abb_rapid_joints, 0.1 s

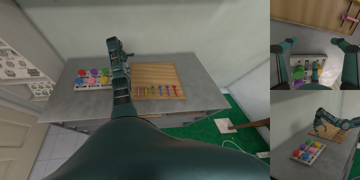R joints 0 58 61 -18 -95 -159, 645 -32 100, -22 -1 -98, -86 48 19, 104, tips 0 -64 153, 51 30 153, -50 29 152. Torso joints 575. Base. Camera 98 -14 639, 53 -11 -84, -21 -98 0
MoveAbsJ [-0.2,58.3,60.6,-18.2,-95.0,-159.1], vmax, fine, tool0;
g_MoveTo 104.3;
Set_thumb [0.0,-64.5,152.6];
Set_index [51.2,29.5,152.7];
Set_middle [-50.0,28.9,152.5];
Set_torso [574.8];
Set_base [0.0,0.0,0.0];

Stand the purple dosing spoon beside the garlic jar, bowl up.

MoveAbsJ [4.9,56.6,63.2,-20.3,-99.2,-160.6], vmax, fine, tool0;
g_MoveTo 86.0;
Set_thumb [0.0,-56.5,152.6];
Set_index [41.2,23.6,152.7];
Set_middle [-40.1,22.9,152.5];
